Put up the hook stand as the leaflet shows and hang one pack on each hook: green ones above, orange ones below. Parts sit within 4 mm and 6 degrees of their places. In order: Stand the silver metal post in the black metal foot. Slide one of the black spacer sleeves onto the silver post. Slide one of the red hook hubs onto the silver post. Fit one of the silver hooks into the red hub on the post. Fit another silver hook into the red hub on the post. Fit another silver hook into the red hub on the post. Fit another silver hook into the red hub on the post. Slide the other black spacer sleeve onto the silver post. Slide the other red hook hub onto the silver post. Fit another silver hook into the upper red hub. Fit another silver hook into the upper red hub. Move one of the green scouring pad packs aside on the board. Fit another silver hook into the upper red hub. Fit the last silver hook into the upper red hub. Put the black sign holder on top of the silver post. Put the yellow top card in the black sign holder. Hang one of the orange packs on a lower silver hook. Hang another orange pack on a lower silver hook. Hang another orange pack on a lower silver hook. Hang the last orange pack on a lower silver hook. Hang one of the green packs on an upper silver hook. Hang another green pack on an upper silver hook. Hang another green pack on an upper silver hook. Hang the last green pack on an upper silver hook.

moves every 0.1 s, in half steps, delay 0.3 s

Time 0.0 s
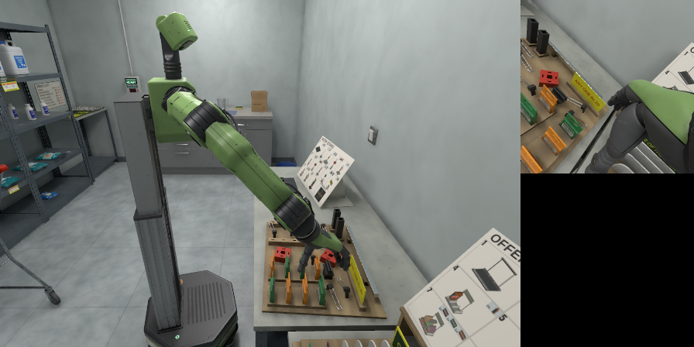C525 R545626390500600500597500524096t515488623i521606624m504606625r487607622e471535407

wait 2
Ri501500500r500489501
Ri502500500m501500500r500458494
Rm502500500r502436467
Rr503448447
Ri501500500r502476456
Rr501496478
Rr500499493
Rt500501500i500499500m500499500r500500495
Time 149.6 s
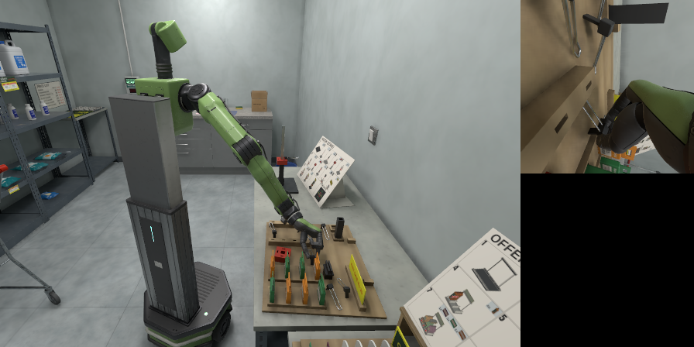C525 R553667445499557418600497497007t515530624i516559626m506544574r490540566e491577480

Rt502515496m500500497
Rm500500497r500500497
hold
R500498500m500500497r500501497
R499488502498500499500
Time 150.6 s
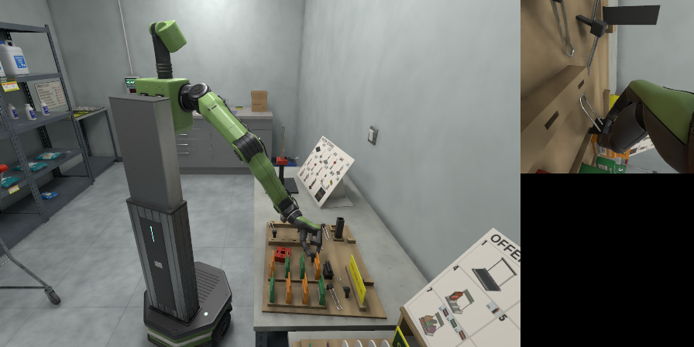C525 R553663445501556417600495498006t515531624i516559626m507544566r490541558e492574480

R500486500
R500496500497502497500
R500500500498502499500
hold
hold
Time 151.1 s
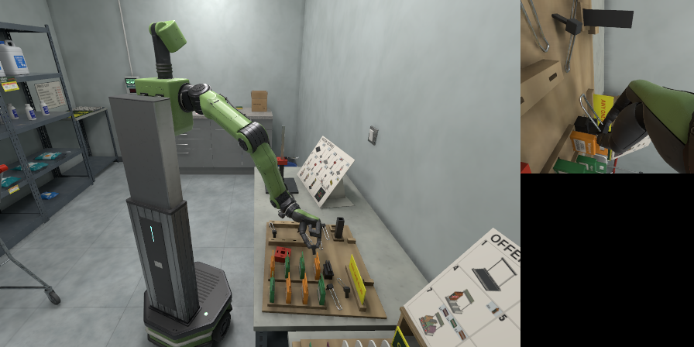C525 R553654445507552415599490502006t515531624i516559626m507544564r490542556e496564479

hold
R483496517493500502500
R466492534487500503500
R450484550483500504500
R438476558478500505500
R433468561476502506500
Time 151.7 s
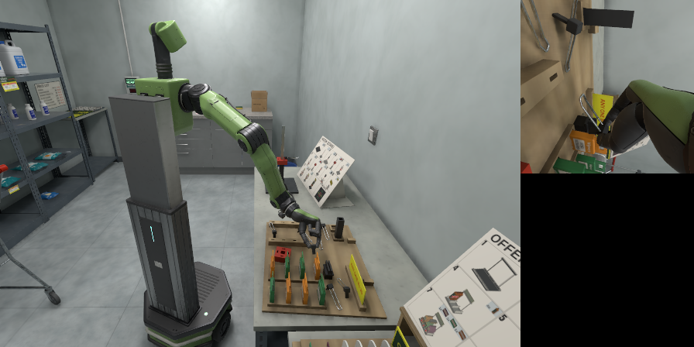C525 R552654447506550414600490502006t515531624i516559626m507544564r490542556e496564479

R431462560476502506500
R430454559476504506500
R432450556476504506500
R458464553485498508500
R490482552497492510500
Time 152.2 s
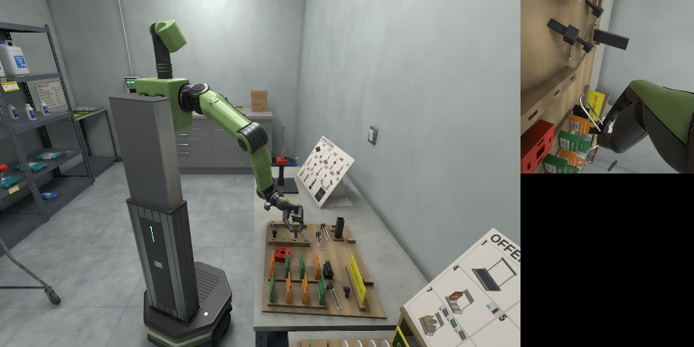C525 R536646462505533406600495503006t515531624i516559626m507544564r490542556e496564478

R527510554508486512500
R556530560517480514500
R568536568522476514500
R568534575522474514500
R564528580522472514500
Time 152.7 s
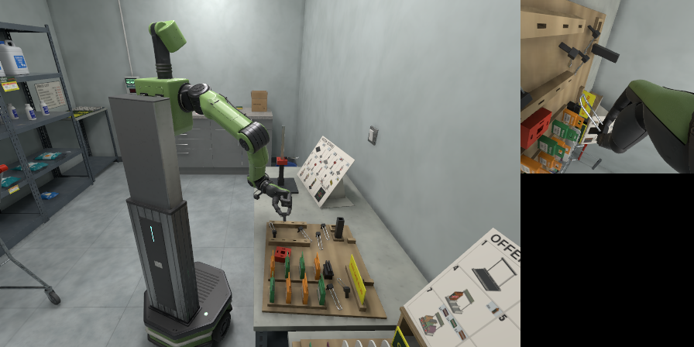C525 R529640476508526404600504509006t515531624i516559626m507544563r490542556e498564480

R560522581522472514500
R557518582521470512500
R556512583521470512500
R552508588519470511500
R548504590519470511500
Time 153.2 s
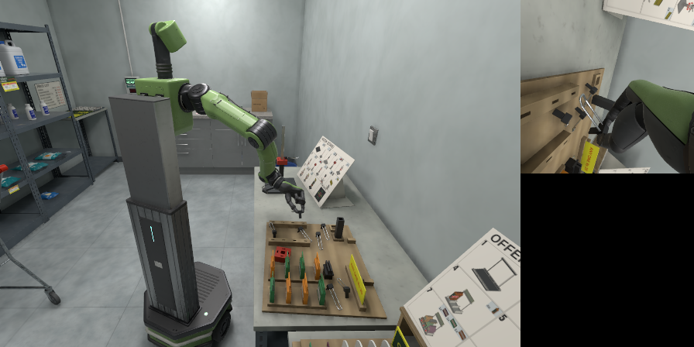C525 R548649497525546415593512534006t515531624i516559626m507544563r490542556e504563487

R543500588518468513500
R540498589517468511500
R539492590517468511500
R536486591515466510500
R532480589515466510500
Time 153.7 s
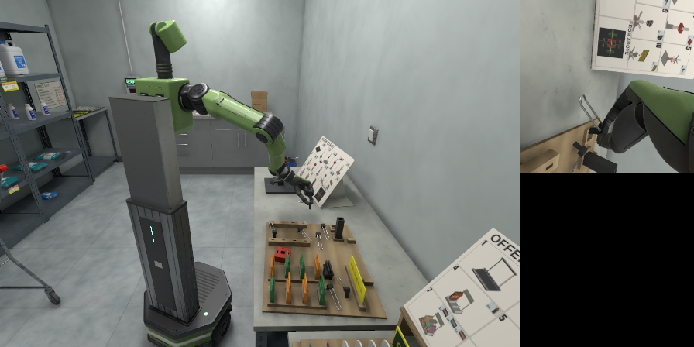C525 R563652521541563434578513561006t515531624i516559626m507544563r490542556e511559494

R528476591515466510500t503515496m500501499r500501500
R524474590514466509500
R520470588512466507500
R517466582512466507500
R513462581512466507500
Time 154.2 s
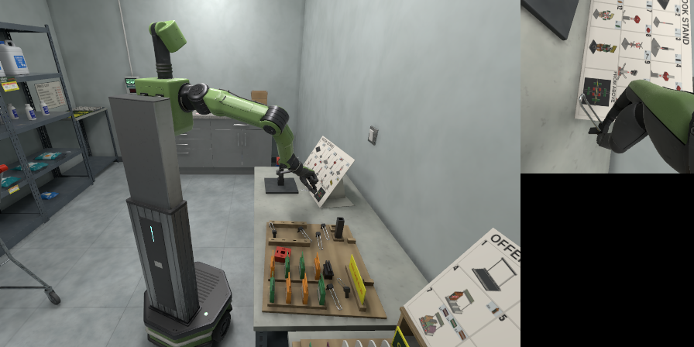C525 R573648548552576461552509585006t516531624i516559626m507545563r490543556e517551504

R508460577510466506500
R507456576512464505500
R504452574512464505500
R499448570509466505500
R494446566509464505500
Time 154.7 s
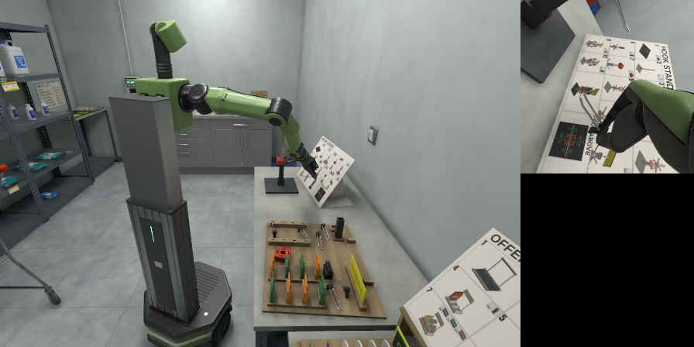C525 R577640569555582483525503597006t516531624i516559626m507545563r490543556e520546509

R489444563509464505500
R487442559507464504500
R485438555506464502500
R483434551507464504500
R480436546506464502500
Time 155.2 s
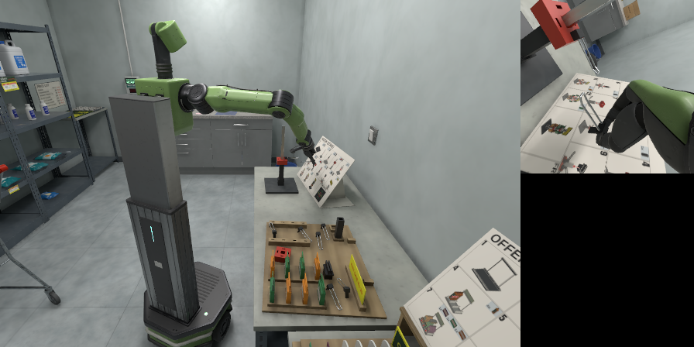C525 R576626589552585509492495600006t516531624i516559626m507545563r490543556e523539515

R477436540506464502500
R473434535506464502500
R473430529504464501500
R473428527504464501500
R468426523504462501500t500515495
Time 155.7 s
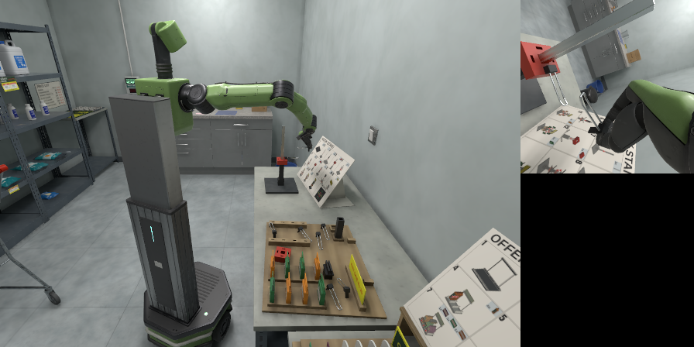C525 R571609603544585530459489591006t516531624i516559626m507545563r490543556e523531521

R467426517502462501500
R466424513502464501500
R462426508502464501500
R462424502503464500500
R461426496501464498500
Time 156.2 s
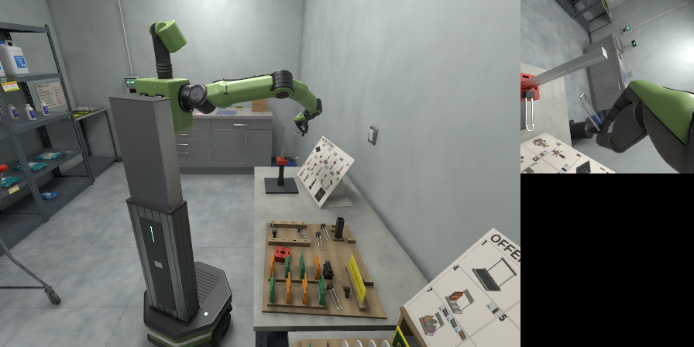C525 R562587612528584547428486568006t515531624i516559626m507545563r490543556e523520526

R462424489500462500500
R460424485500462500500
R461424481497464500500
R460424477497464500500
R461422472497462500500
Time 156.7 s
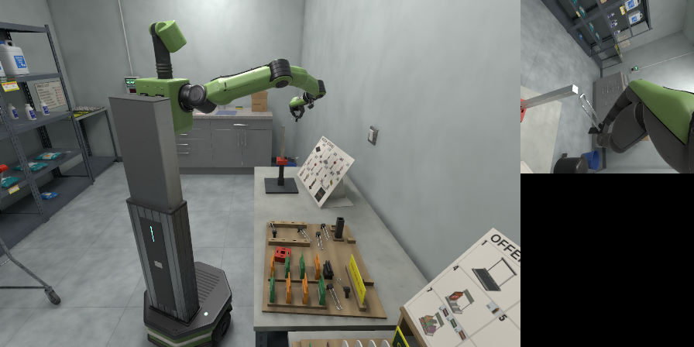C525 R552569612512583554411486543006t515531624i516559626m507545563r490543556e521512529

R460422467497462500500
R461420462496464499500
R460428461494464500500
R463482469494470508500
R470538480494480513500
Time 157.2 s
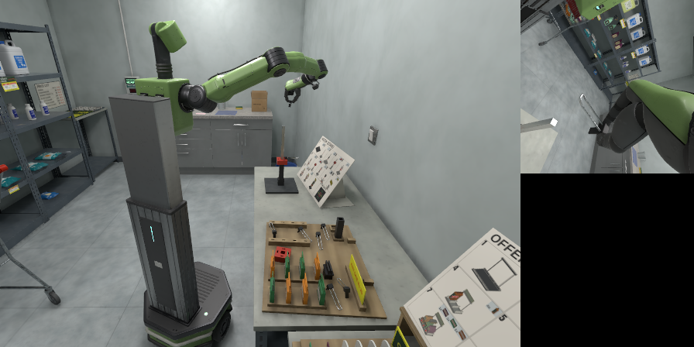C525 R541548605494584554401487510006t515531624i516559626m507545563r490543556e517502532

R485544490495490512500
R498520496498496506500
R498502499
hold
hold
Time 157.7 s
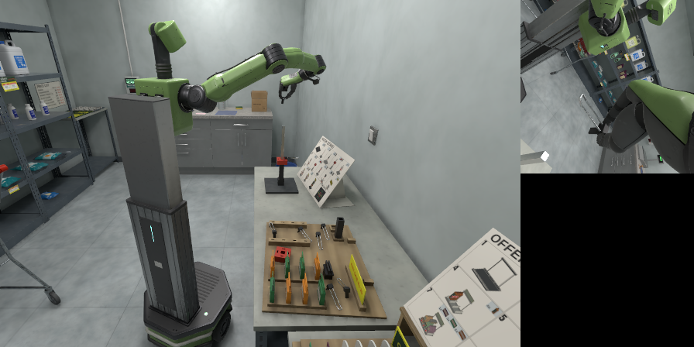C525 R532545599477585547403481488006t515531624i516559626m507545563r490543556e516500533

hold
hold
hold
Rt502514496
hold
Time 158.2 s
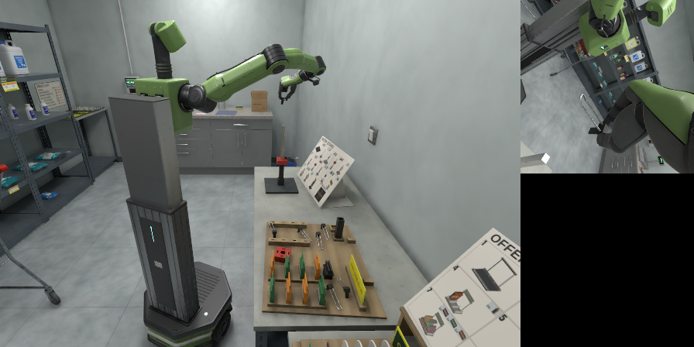C525 R532545598477585546403480488006t515531624i516559626m507545563r490543556e516500533

R499500502
R500500500500500500500
R497512500500498503500
R491536495499494507500
R482562490497492513500
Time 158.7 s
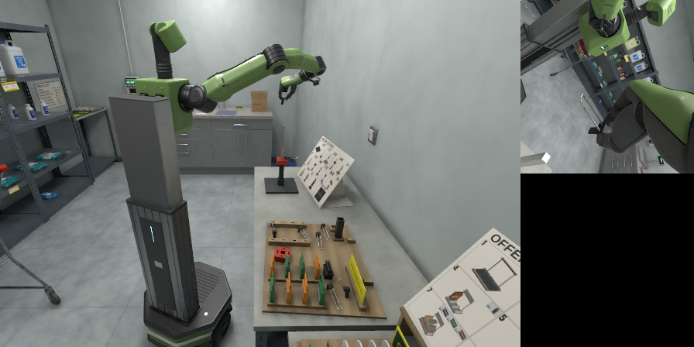C525 R532545598477585546403480488006t516531624i516559626m507545563r490543556e516500533

R474580484495490519500
R465588479495488522500
R459586474496488523500
R455582470496490523500
R449578468496490523500
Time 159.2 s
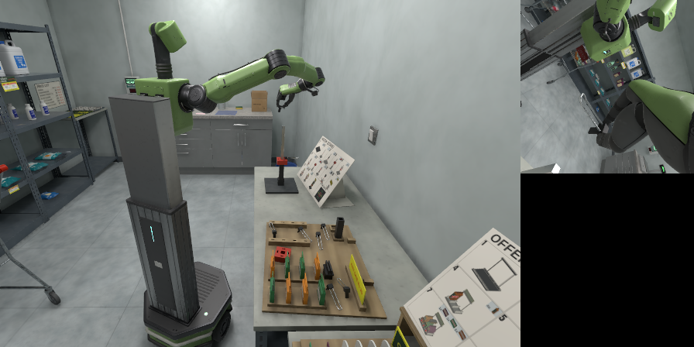C525 R528557596467584543406471483006t516531624i516559626m507545563r490543556e519506534

R446574462498492524500
R444570458499492526500
R447564458498494524500
R451558462499498520500
R471552481502504507500
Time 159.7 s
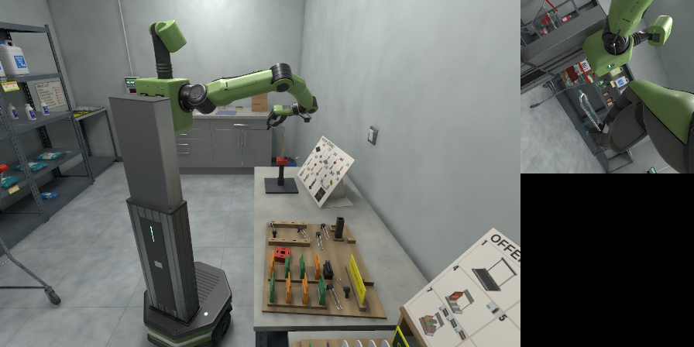C525 R514579588445575537417450476006t516531624i516559626m507545563r490543556e523519532

R502548510503510487500
R528544532502516473500
R540540539501516467500
R543536539501516467500
R547532537503514469500
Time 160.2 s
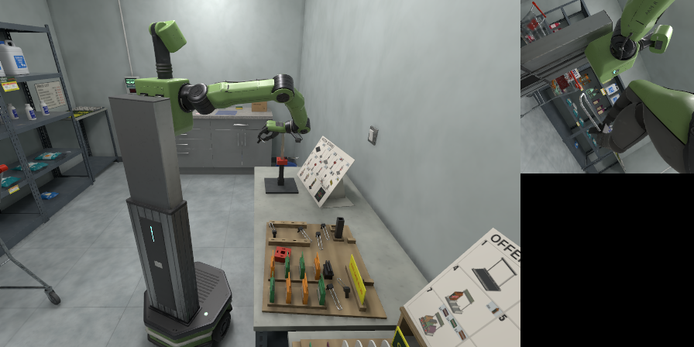C525 R505595581438568538422442476006t516531624i516559626m507545563r490543556e524527529

R551530535504514467500
R554528532504514467500
R557526532503514466500
R557524532503512466500
R551518527503510471500
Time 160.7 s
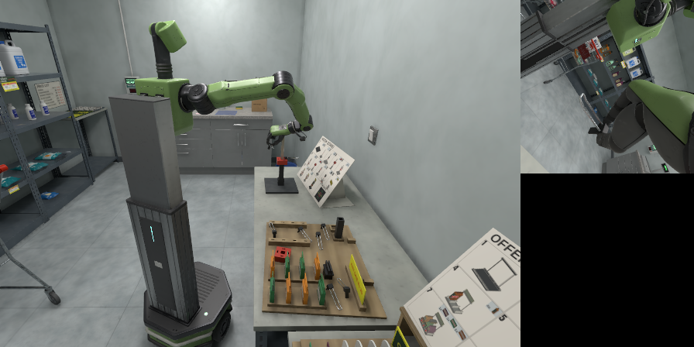C525 R518605591466582547406468487006t516531624i516559626m507545563r490543556e524524534

R537512521502506478500
R525508513502504488500
R510504506501502496500
R503500503
hold
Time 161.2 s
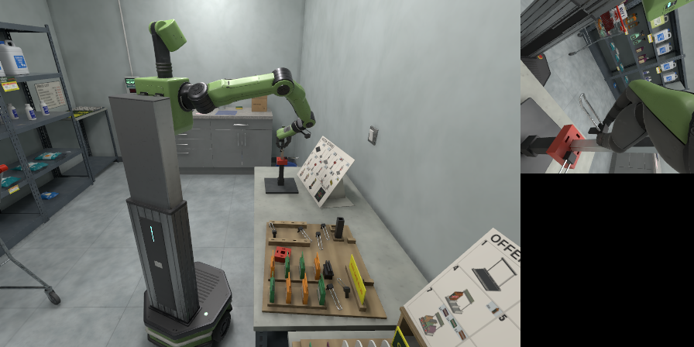C525 R533610598494586551400495496006t516531624i516559626m507545563r490543556e524522539

hold
hold
hold
R498510499
R498526499e500522500
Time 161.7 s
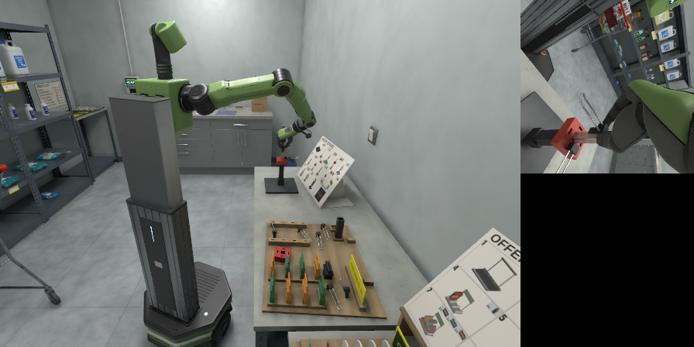C525 R535611599496586551400497497006t516531624i516559626m507545563r490543556e524523539

R500540500e500536500
R500542503e500542500
R500534503e500534500
R500518500
R500504500
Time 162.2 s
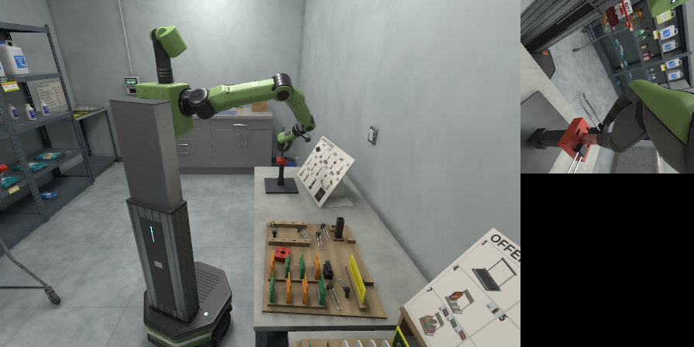C525 R534617599496586551400497497006t516531624i516559626m507545563r490543556e524527539

hold
R497500500500500500500
hold
R500502500
R500504500
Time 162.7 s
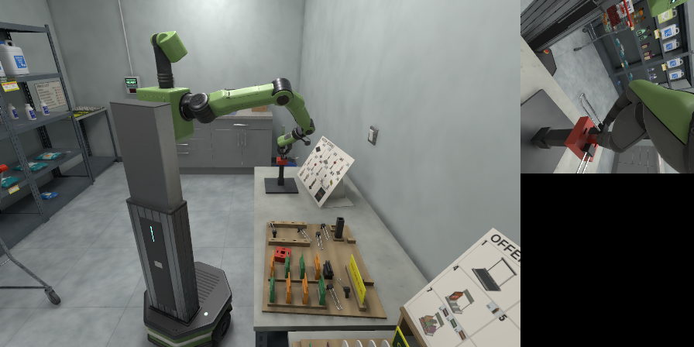C525 R534620599496586551400497497006t516531624i516559626m507545563r490543556e524532539

R499510502500502497500
R497510503
hold
R499502502
R499502502500500500500
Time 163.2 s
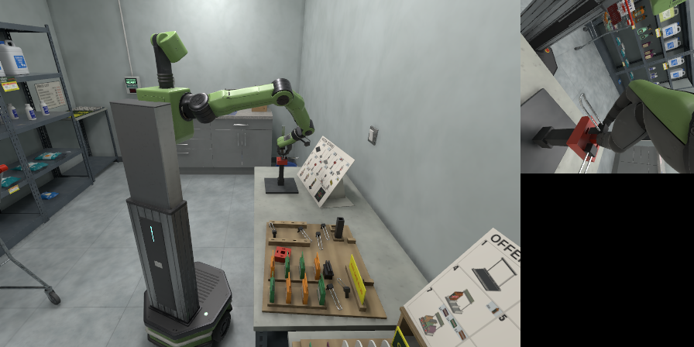C525 R534622599498586551400499498006t516531624i516559626m507545563r490543556e524532539

R500500500
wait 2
R499504502
R499510502
R500512500
R502508501
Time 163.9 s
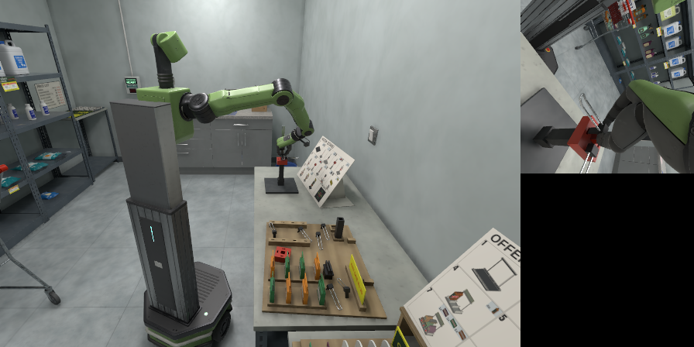C525 R534622599498586551400499498006t516531624i516559626m507545563r490543556e524532539

hold
hold
hold
hold
hold
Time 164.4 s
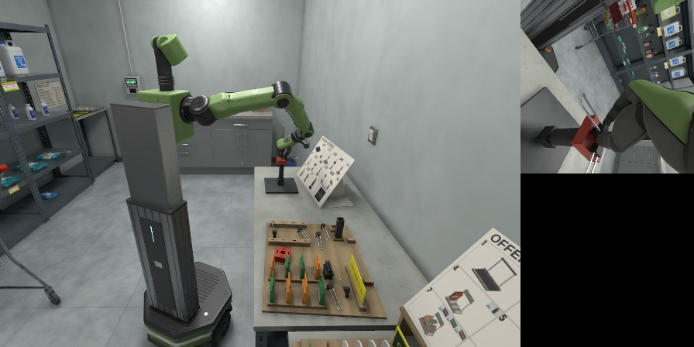C525 R534625600498586551400499498006t516531624i516559626m507545563r490543556e524535539

R498508499
R498518499e500514500
R500520500e499520502
R502512501
hold
R499500502
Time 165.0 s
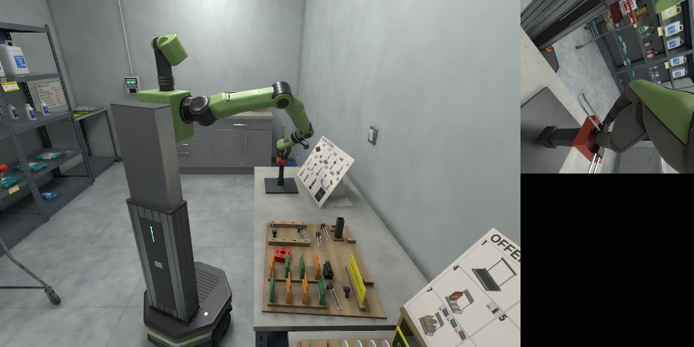C525 R534626599498586551400499498006t516531624i516559626m507545563r490543556e524536539

hold
hold
Rt501513496i502488496
Rt500505499i501495499
Rt500499500i500501500
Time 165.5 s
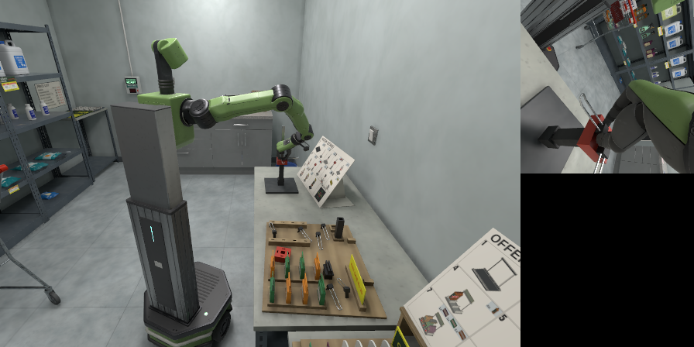C525 R534628600498586551400499498006t516531624i516559626m507545563r490543556e524538539

Rt500498500i500502500
Rt500497500i499503500
Rt500496500i499504500
Rt500492500i499510500m500499504r500499504
Rt500495500i500508499r500498506
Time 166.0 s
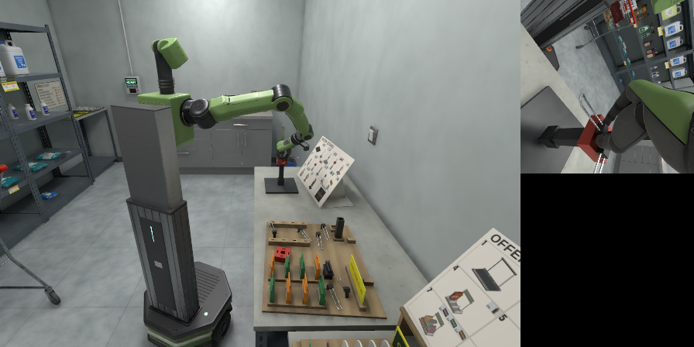C525 R534628600498586551400499498009t516529624i516561626m507545563r490543556e524538539

Rm500499508r500497507
Rm500500505r500499505
Rm499500506r500499504
Rt500501500m499499504
hold
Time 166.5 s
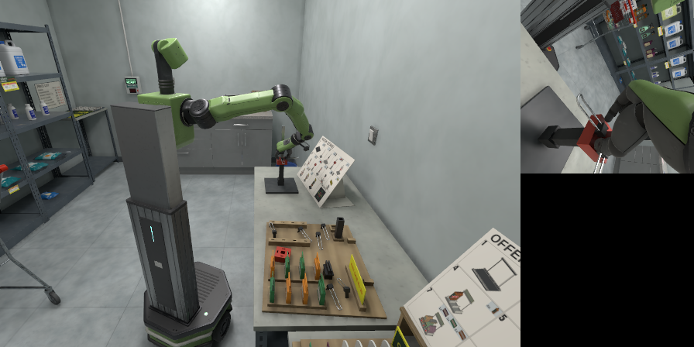C525 R534628600498586551400499498019t515523624i515570625m507544569r490540563e524538539

R500492497499498502500m500500502r500500501
R501482496500498506500
R504470493501498508500
R503462490501496511500
R502456488500496513500
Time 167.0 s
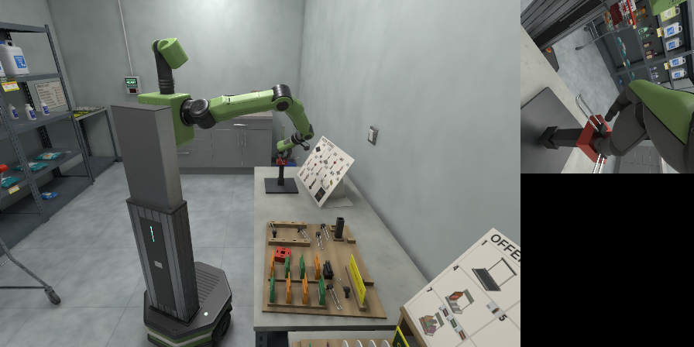C525 R534627599496586551400497497019t515523624i515571625m506543574r490540566e524538539

R500456487500496513500
R499464489499496510500
R499474492499496507500
R498486496
hold
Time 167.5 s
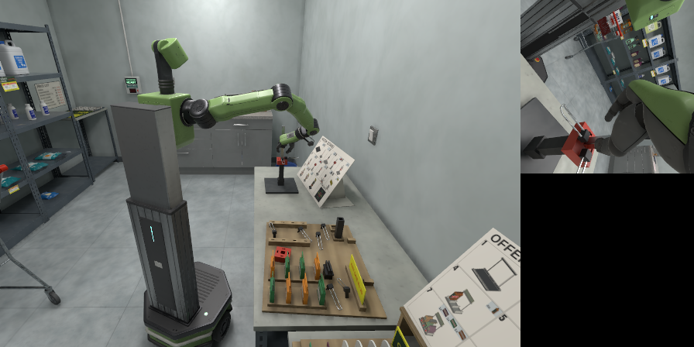C525 R535616597485585551401486493019t515524624i515571625m506543574r490540566e524537537

hold
hold
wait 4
B502500497
B510500487
R500500500 B522499470
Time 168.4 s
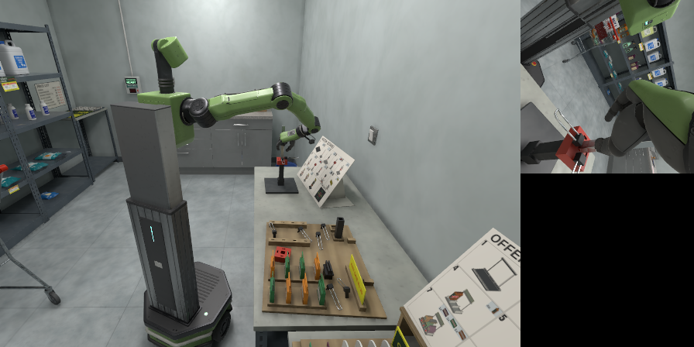C525 R535614596482584551402484492019t515524624i515571625m506543574r490540566e524536537

R503502503 B535499453
R506504502 B544498443
R506504502500500503500 B548497436
B549497433
B546497439
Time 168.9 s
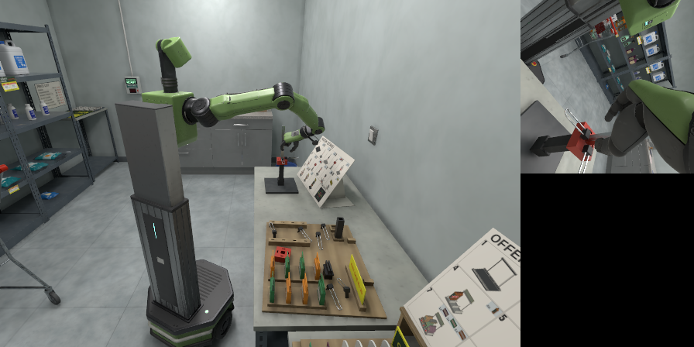C525 R542613591487584552401485500019t515524624i515571625m506543574r490540566e527536534

B539498449
B529499463
R496498502 B516499480
hold
R493496499
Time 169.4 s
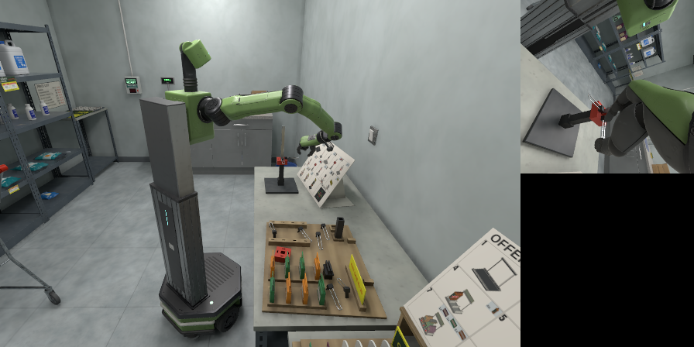C525 R563614578498584554404483523019t515524624i515571625m506543574r490540566e534537525

hold
R499500502498500499500
R503502503
hold
hold
